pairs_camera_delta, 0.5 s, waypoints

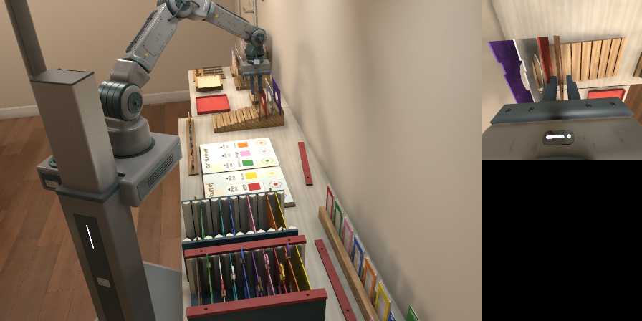R 63 -285 1817, 4 85 52, -99 11 -9, 18. Base. Camera 847, -5 -85 -52

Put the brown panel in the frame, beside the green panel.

position x=-1 y=+0 z=+0 rotation rx=+0.0 ry=+0.2 rz=-0.3 grip=-18 | base forward=+0 left=+0 turn_left=+0.0
